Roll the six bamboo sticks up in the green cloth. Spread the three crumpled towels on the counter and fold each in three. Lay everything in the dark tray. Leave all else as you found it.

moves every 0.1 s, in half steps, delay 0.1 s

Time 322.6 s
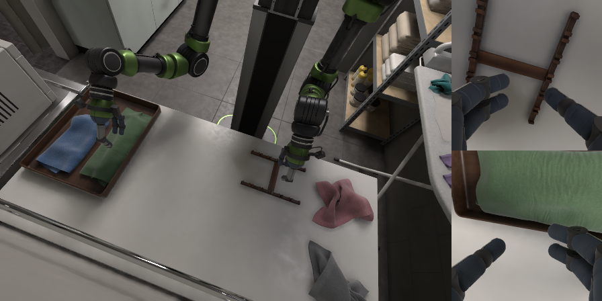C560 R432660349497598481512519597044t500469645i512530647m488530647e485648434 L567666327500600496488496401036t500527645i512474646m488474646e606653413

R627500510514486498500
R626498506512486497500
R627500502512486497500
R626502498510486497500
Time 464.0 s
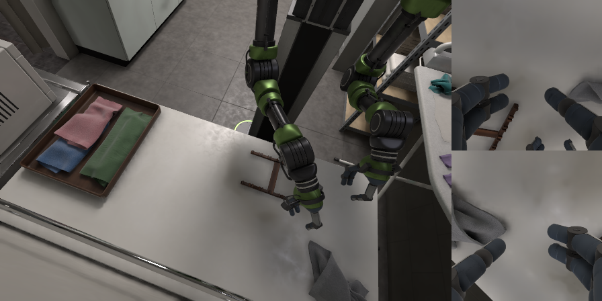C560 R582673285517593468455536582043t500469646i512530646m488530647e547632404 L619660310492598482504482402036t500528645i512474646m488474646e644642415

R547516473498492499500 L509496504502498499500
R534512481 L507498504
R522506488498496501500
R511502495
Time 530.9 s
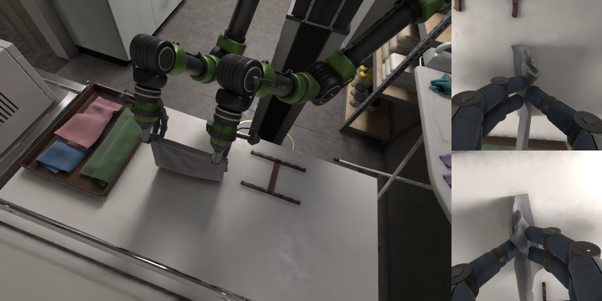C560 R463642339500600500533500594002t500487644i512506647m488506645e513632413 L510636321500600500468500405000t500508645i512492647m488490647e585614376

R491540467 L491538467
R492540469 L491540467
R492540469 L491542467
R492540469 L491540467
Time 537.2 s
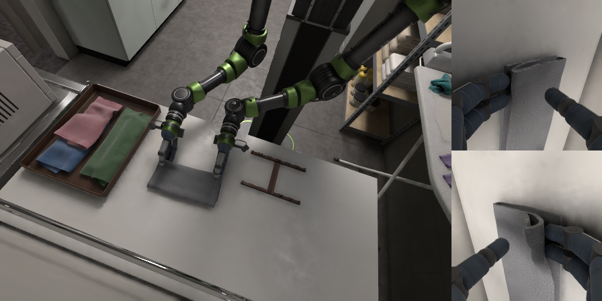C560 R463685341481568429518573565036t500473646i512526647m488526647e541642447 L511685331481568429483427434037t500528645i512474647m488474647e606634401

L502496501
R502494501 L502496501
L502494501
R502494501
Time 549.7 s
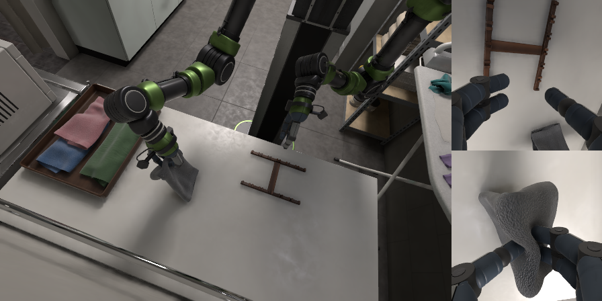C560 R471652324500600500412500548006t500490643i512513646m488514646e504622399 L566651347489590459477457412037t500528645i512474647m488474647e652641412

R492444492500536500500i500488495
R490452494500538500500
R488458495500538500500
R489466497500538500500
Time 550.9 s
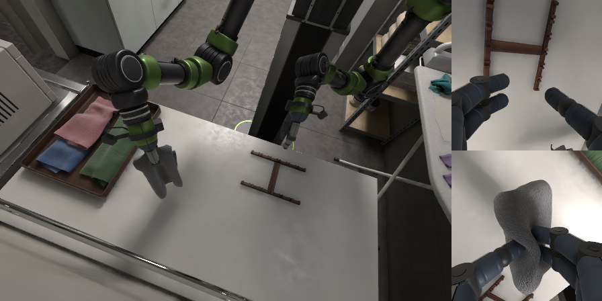C560 R463635321501600500461500592006t500490643i512513646m488514646e503621398 L566651347489590459477457412037t500528645i512474647m488474647e652641412

R487488497499538502500
R487488497501538502500
R487488497500538500500
R485490500500538500500
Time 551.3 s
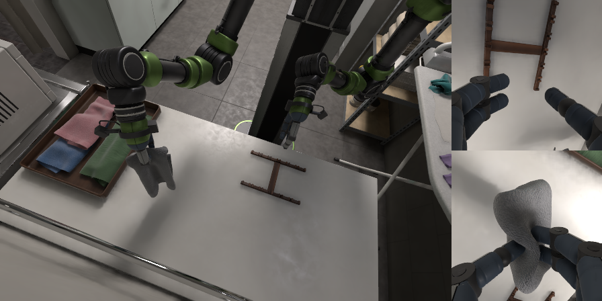C560 R460633320500600500484500599006t500490643i512512646m488514646e503621398 L566651347489590459477457412037t500528645i512474647m488474647e652641412

R485492500498540501500
R485492500501540502500
R487492499500538500500
R487494499500534500500
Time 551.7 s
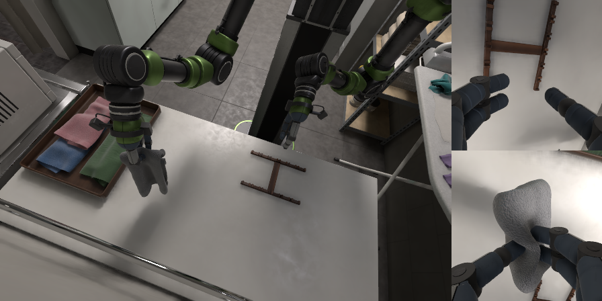C560 R457632320500600499508501600005t500491643i512512646m488514646e503621397 L566651347489590459477457412037t500528645i512474647m488474647e652641412

R489496499500532500500
R492496500501524502500
R494496502501518502500
hold
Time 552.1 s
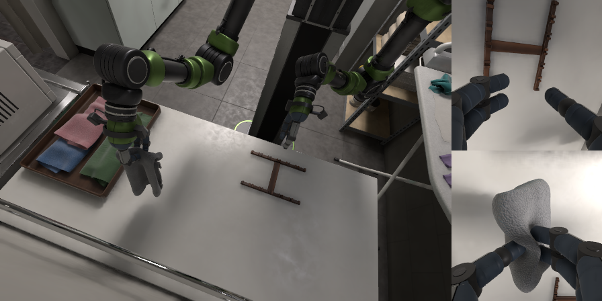C560 R455632320500600500525500597005t500491643i512512646m488514646e503620397 L566651347489590459477457412037t500528645i512474647m488474647e652641412

R501498502
hold
hold
hold
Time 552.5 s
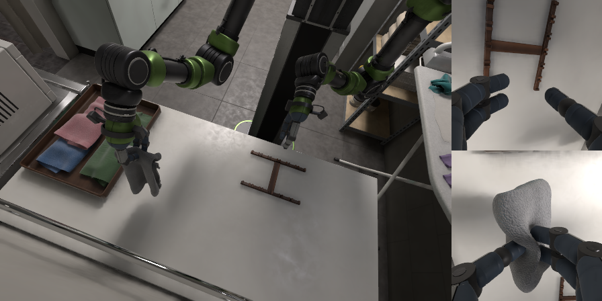C560 R455632320500600500528500596005t500491643i512512646m488514646e503620397 L566651347489590459477457412037t500528645i512474647m488474647e652641412

hold
hold
hold
hold
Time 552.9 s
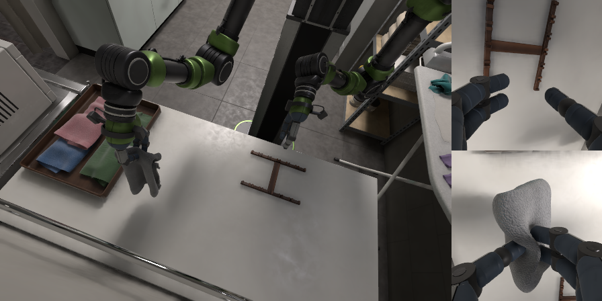C560 R455632320500600500528500596005t500491643i512512646m488514646e504620397 L566651347489590459477457412037t500528645i512474647m488474647e652641412

hold
hold
B500495500
B500484500
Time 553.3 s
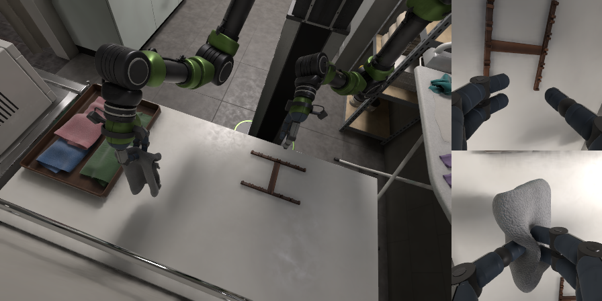C560 R455632320500600500528500596005t500491643i512512646m488514646e503620397 L566651347489590459477457412037t500528645i512474647m488474647e651641412

B500470500
B500458499
B499449499
B499444499
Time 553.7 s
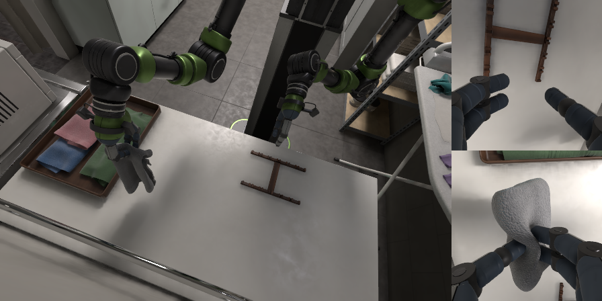C560 R439632325499600500528500596005t500491643i512512646m488514646e488620402 L551651353488590459477457412037t500528645i512474647m488474647e636641417

R499498502498500499500 B499444499
B500448499
L508500500500500500500 B500457499
B500468499
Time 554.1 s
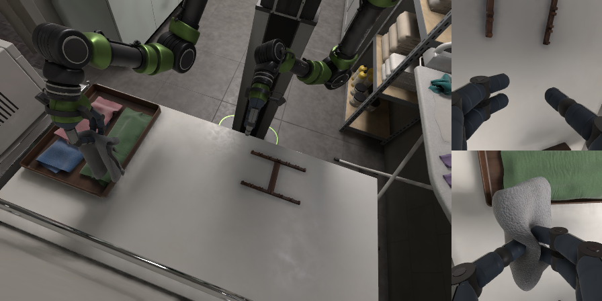C560 R419632333501600499528501596005t500491643i512512646m488514646e467621410 L531651360489590459477457413037t500528645i512474647m488474647e615641425

R510496499 B499482499
hold
hold
hold
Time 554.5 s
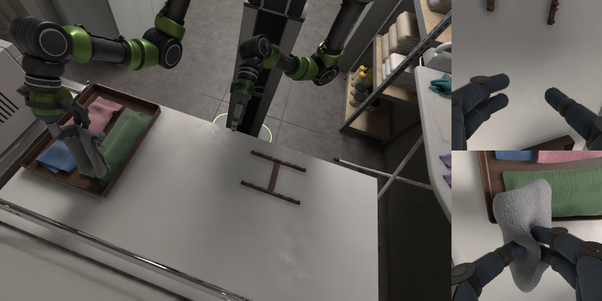C560 R413632335500600499528501596005t500491643i512512646m488514646e463621412 L525651362489590459477457413037t500528645i512474647m488474647e612641427

hold
hold
hold
hold
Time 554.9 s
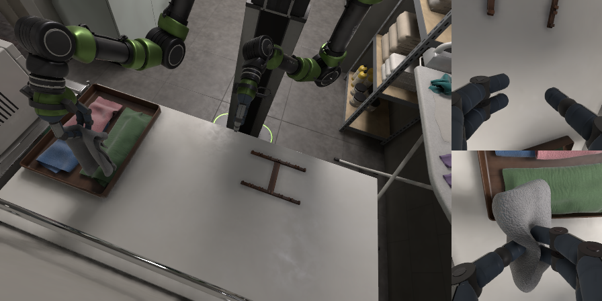C560 R414632335500600499528501596005t500491643i512512646m488514646e463621412 L525651362489591459477457413037t500528645i512474647m488474647e611641426

hold
hold
hold
R496496501
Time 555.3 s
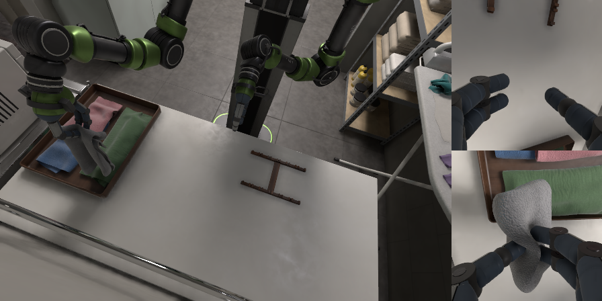C560 R414632335500600499528501596005t500491643i512512646m488514646e463621412 L525651362489590459477457413037t500528645i512474647m488474647e611641426

R486494504
R472490505
R462488506500502500500
R450488507
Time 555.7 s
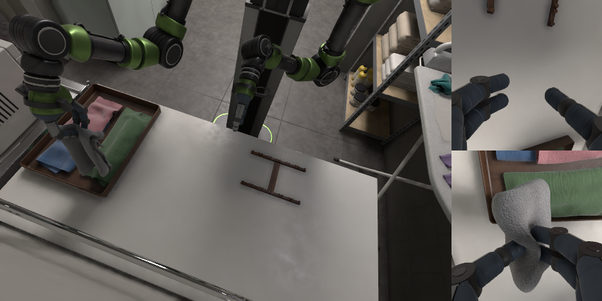C560 R409631336500600499528501596005t500491643i512512646m488514646e460619412 L525651362489590459477457413037t500528645i512474647m488474647e611641426

R442488507501504502500
R436488509
R435490511
R433494514500502500500
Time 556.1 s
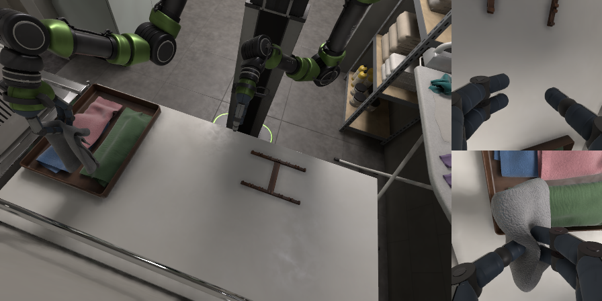C560 R398629337500600500530500596005t500491643i512512646m488514646e454615411 L525651362489590459477457413037t500528645i512474647m488474647e611641426

R433496514
R436500515500504500500
R436502515
R436506515
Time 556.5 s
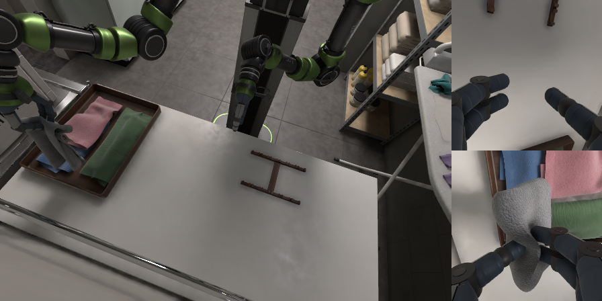C560 R386630339500600500531500595005t500491643i512512646m488514646e448610411 L525651362489590459477457413037t500528645i512474647m488474647e611641426

R438506515501502502500
R444508515
R452508513
R464506512498502501500
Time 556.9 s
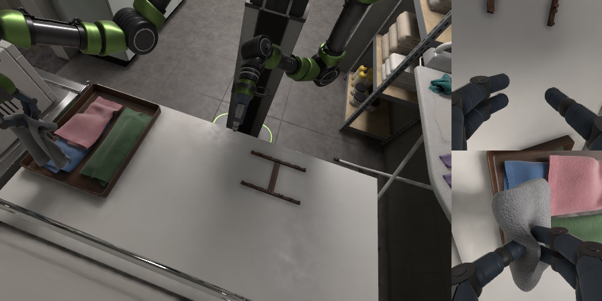C560 R375632341500600500532500595005t500491643i512512646m488514646e442606411 L525651362489590459477457413037t500528645i512474647m488474647e611641426

R475502509
hold
hold
hold
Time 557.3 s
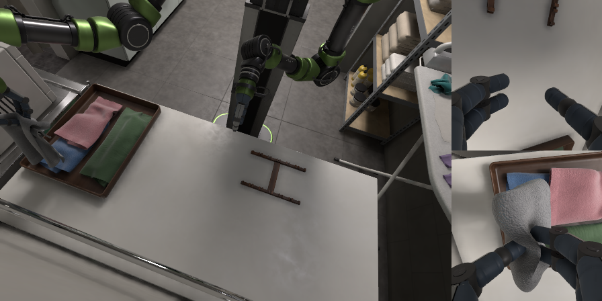C560 R372632342500600500532500595005t500491643i512512646m488514646e440604412 L525651362489590459477457413037t500528645i512474647m488474647e611641427

hold
hold
R502498501
hold
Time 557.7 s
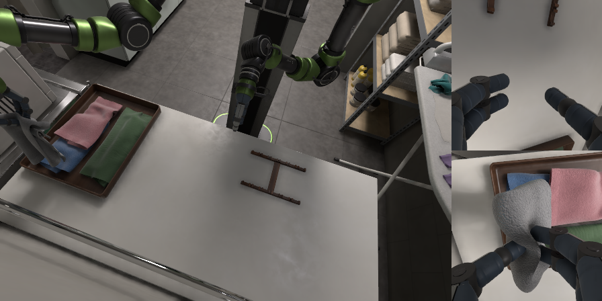C560 R372632342500600500532500595005t500491643i512512646m488514646e440605412 L525651362489590459477457413037t500528645i512474647m488474647e611641427

hold
hold
hold
hold
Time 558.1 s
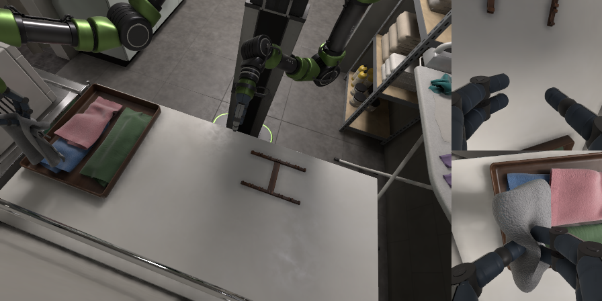C560 R372632342500600500532500595005t500491643i512512646m488514646e440604412 L525651362489590459477457413037t500528645i512474647m488474647e611641426

hold
hold
hold
R502500499
R499506498
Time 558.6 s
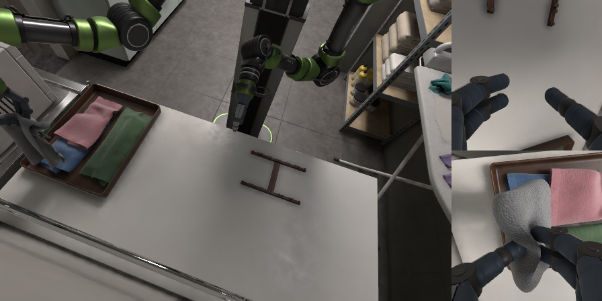C560 R372632342500600500532500595005t500491643i512512646m488514646e440604412 L525651362489590459477457413037t500528645i512474647m488474647e611641426

R498514494
R497522495
R497530497502502499500
R499536502504502499500
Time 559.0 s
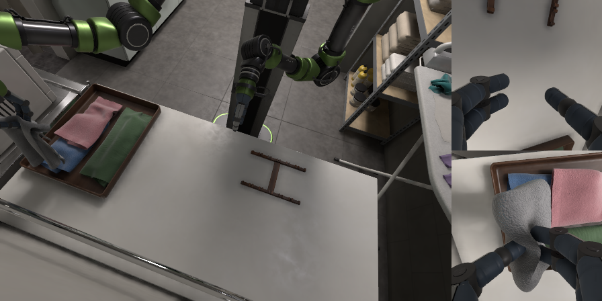C560 R371636341500600500532500595005t500491643i512512646m488514646e440604411 L525651362489590459477457413037t500528645i512474647m488474647e611641426

R501536512510500497500
R505532519515500496500
R509528527519500495500
R512526530519500495500
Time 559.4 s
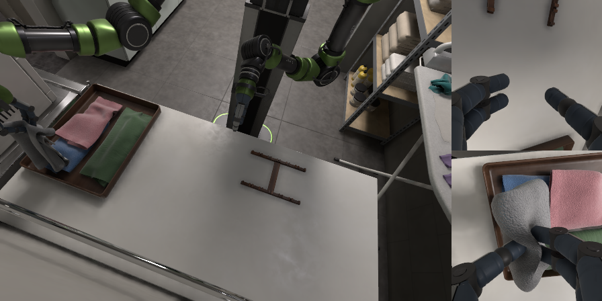C560 R371643344503600508532492594005t500491643i512512646m488514646e440603411 L525651362489590459477457413037t500528645i512474647m488474647e611641426

R515526531517500495500
R515524533515500496500
R513522534514502496500
R514520536513502494500
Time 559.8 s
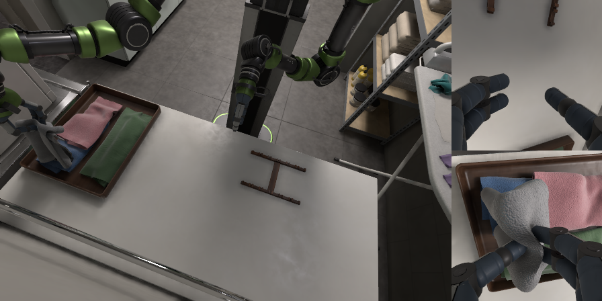C560 R373648350505598518532481593005t500491643i512513646m488514646e441604411 L525651362489590459477457413037t500528645i512474647m488474647e611641427

R514522536513500494500t500511495
R516524535513500494500
R513524534512500497500
R513524534510500497500
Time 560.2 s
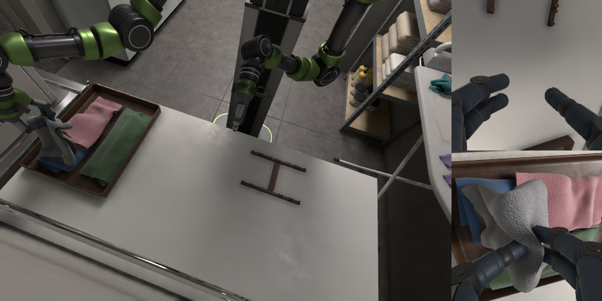C560 R375652355508597524531474591004t500492643i512513646m488514646e442607413 L525651362489590459477457413037t500528645i512474647m488474647e611641426

R513524534510500497500
R515526533512500497500
R513526532510500497500
R513526532510500497500
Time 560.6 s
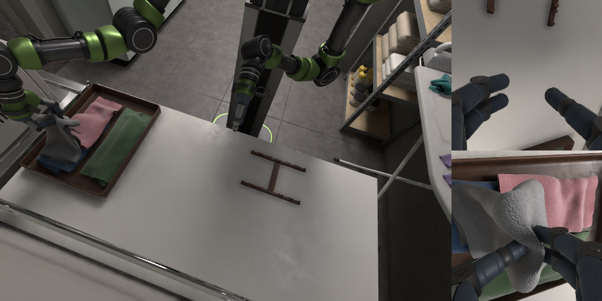C560 R377656361510595530531468590004t500492643i512513646m488514646e443609415 L525651362489590459477457413037t500528645i512474647m488474647e611641426

R512524530508500498500
R511520526508500498500
R510514520
R508510514
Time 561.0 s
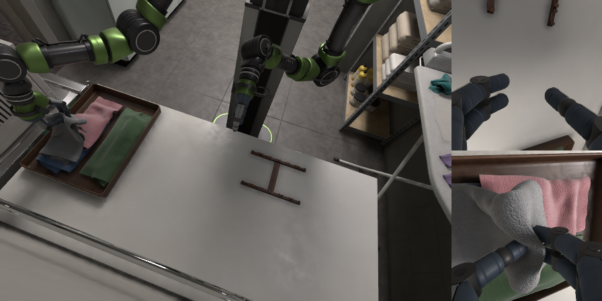C560 R378661366511593535530463588004t500492642i512513646m488514646e444612416 L525651362489590459477457413037t500528645i512474647m488474647e611641426

R506506509502502499500
hold
R502498501
R502496501500500500500
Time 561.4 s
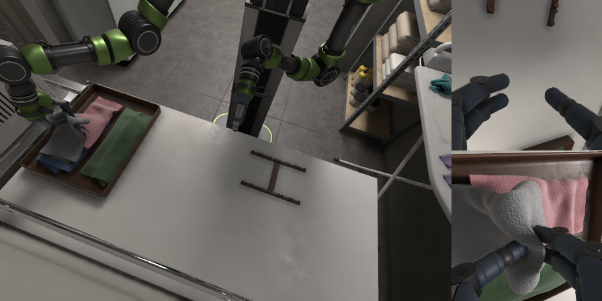C560 R379662367512593536531462587004t500492642i512513646m488514646e445612417 L525651362489590459477457413037t500528645i512474647m488474647e611641427

R502496501
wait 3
R503498503502500499500
R504498507504500499500
R508498514508500498500
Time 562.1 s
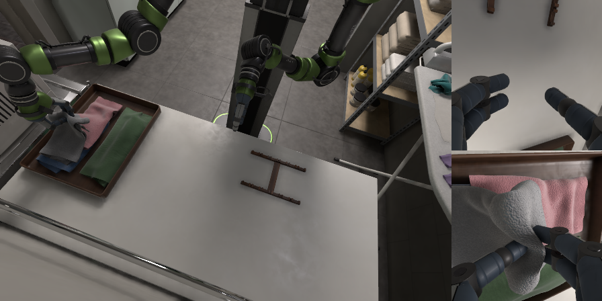C560 R379662368512592537530461587004t500492642i512513647m488514646e445612417 L525651362489590459477457413037t500528645i512474647m488474647e611641426

R510498520512500497500
R511498526513500494500
R512498528515500494500
R513500532515500494500
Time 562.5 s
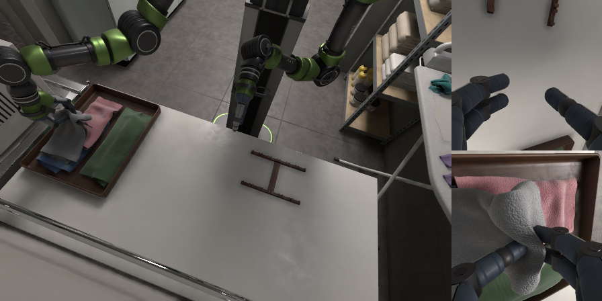C560 R380662371515589543529455584004t500492642i512513647m488514646e444612417 L525651362489590459477457413037t500528645i512474647m488474647e611641426

R512504530515500496500
R512510528515500496500
R510518520514500496500
R507524512510500497500
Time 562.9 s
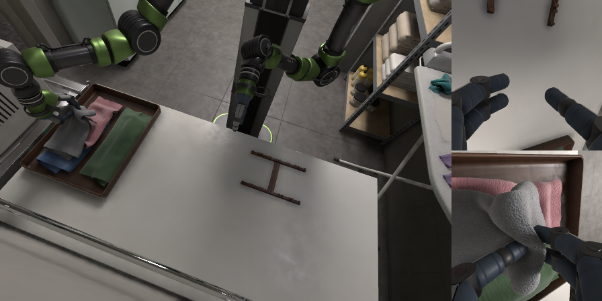C560 R382664376517584551528447580004t500492642i512514647m488514646e445612417 L525651362489590459477457413037t500528645i512474647m488474647e611641426

R505528505506500498500
R502530499502500499500
R501528496496500501500
R500526494492500502500
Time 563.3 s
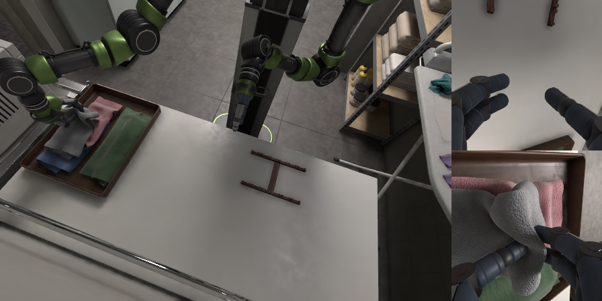C560 R382670376518583552527445579004t500492642i512514647m488514646e444611416 L525651362489590459477457413037t500528645i512474647m488474647e611641426

R500520492491500505500
R500514492493500504500
R500508494495500503500
R501504498496500501500
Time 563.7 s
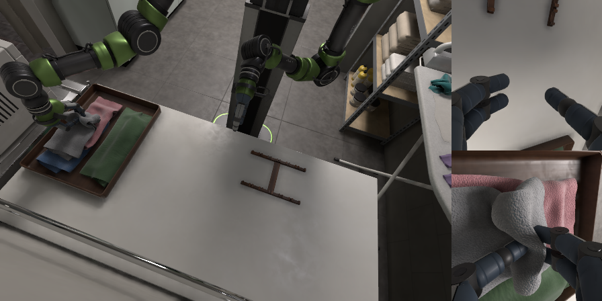C560 R381673375516586548528449581004t500492642i512514647m488514646e445612417 L525651362489590459477457413037t500528645i512474647m488474647e611641426

hold
R502498501498500501500
hold
hold
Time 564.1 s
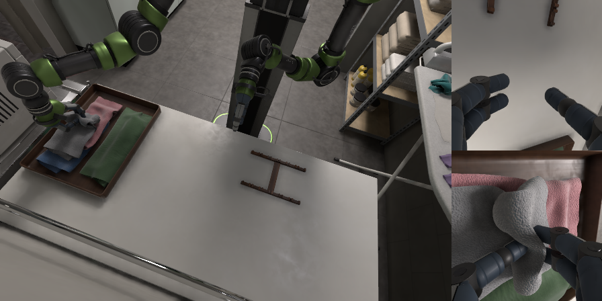C560 R381674375516587547528450582004t500492642i512514647m488514646e445613417 L525651362489590459477457413037t500528645i512474647m488474647e611641427

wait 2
R502496499
R499496498502500499500
R498494494
R499494490504500499500
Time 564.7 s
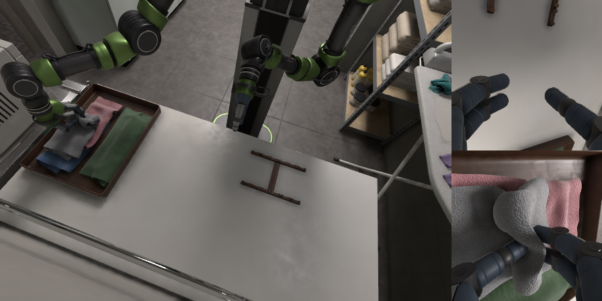C560 R381673374516586548528449582004t500492642i512514647m488514646e444611416 L525651362489590459477457413037t500528645i512474647m488474647e611641426

R498494484504500499500
R495494481506500498500
R494496479
R495498481506500498500
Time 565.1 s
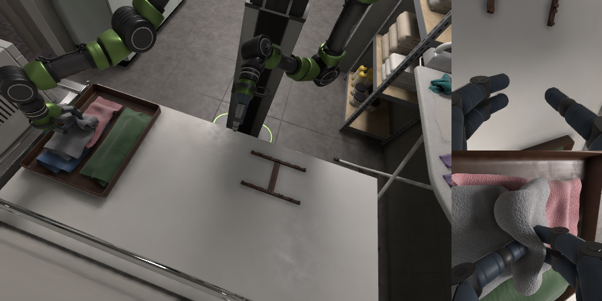C560 R380673370517584551527447580004t500492642i512514647m488514646e441606412 L525651362489590459477457413037t500528645i512474647m488474647e611641427

R497500482
R498500486504500499500
R499500490
R500498494502500499500
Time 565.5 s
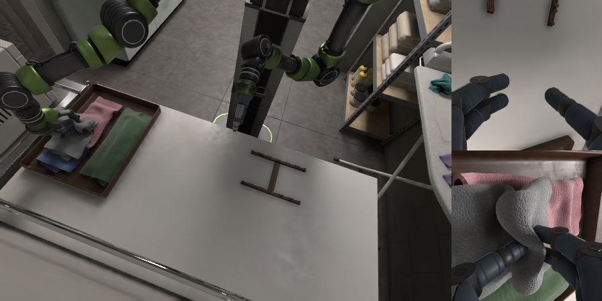C560 R379673368518583553527445579004t500492642i512514647m488514646e438598408 L525651362489590459477457413037t500528645i512474647m488474647e611641426

R501498498
hold
hold
hold
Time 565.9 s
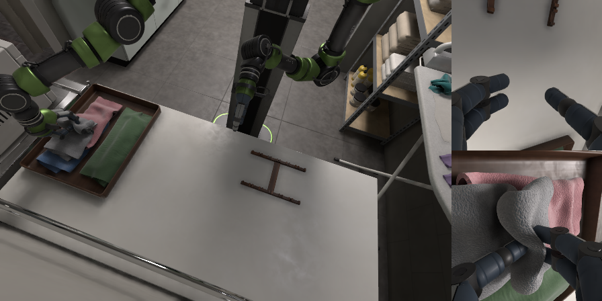C560 R379673367518583553527444578004t500492642i512514647m488514646e437596407 L525651362489590459477457413037t500528645i512474647m488474647e611641427

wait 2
R505500503
R505502503
R505506505
R504508507
R506510513
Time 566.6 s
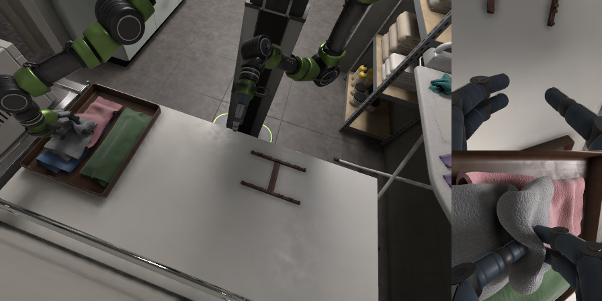C560 R379674368518583553527444578004t500492642i512514647m488514646e437596407 L525651362489590459477457413037t500528645i512474647m488474647e611641426

R509508518498500501500
R511506524
R513504526496500501500
R511502526496500501500
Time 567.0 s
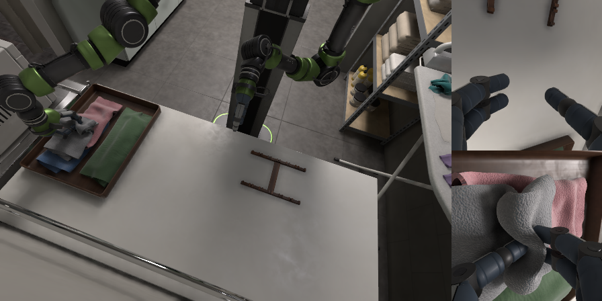C560 R380676370518583552527445579004t500492642i512514647m488514646e440603411 L525651362489591459477457413037t500528645i512474647m488474647e611641426

R513502526495500503500
R511502526495500503500
R513500526492500502500
R510500522492500502500
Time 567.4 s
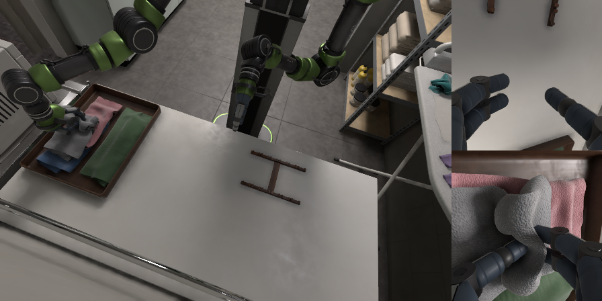C560 R381677375516586549528449581004t500492642i512513647m488514646e444612417 L525651362489591459477457413037t500528645i512474647m488474647e611641426

R510498520492500502500
R509498516494500502500
R507498511494500502500
hold
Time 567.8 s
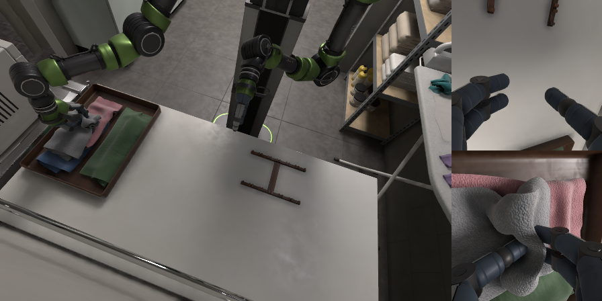C560 R382677378515588545528453583004t500492642i512513647m488514646e447617421 L525651362489590459477457413037t500528645i512474647m488474647e611641426

R503498503
hold
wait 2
R503498503499500502500
R503498503497500503500
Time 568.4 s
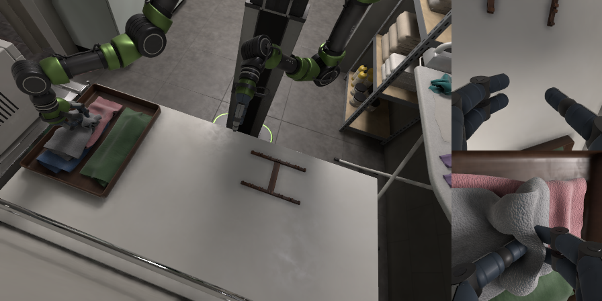C560 R382677378515589544529454584004t500492642i512513647m488514646e448617421 L525651362489590459477457413037t500528645i512474647m488474647e611641426

R503500503491500505500
R503500503485500504500
R503500505479500506500
R504498507477500508500
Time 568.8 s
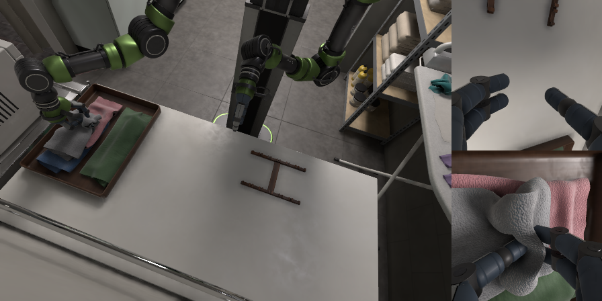C560 R382677378513591538529460587004t500492643i512513646m488514646e450621425 L525651362489591459477457413037t500528645i512474647m488474647e611641426

R506500507475500509500i500487495
R506502507475500509500
R503502505475500509500
R503504505475500509500
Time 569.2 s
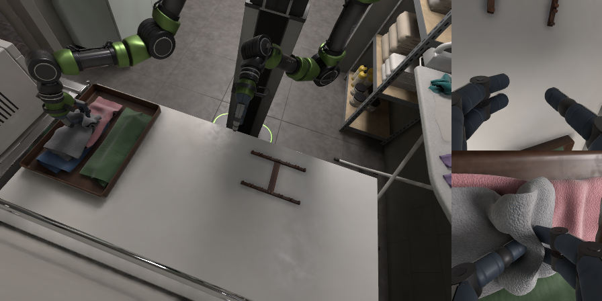C560 R383677379507597523531476592004t500491643i512513646m488513646e455626431 L525651362489590459477457413037t500528645i512474647m488474647e611641426

R503504505475500509500
R504506507475500509500
R504508507475500509500
R503508505479500508500
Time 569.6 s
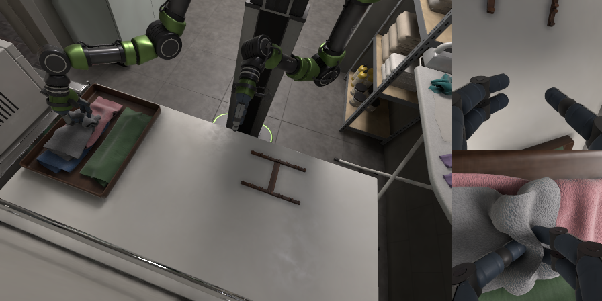C560 R383678379502600508532492594004t500491643i512512646m488512645e460631437 L525651362489590459477457413037t500528645i512474647m488474647e611641426

R503506503485500504500
R503506503488500503500
hold
hold
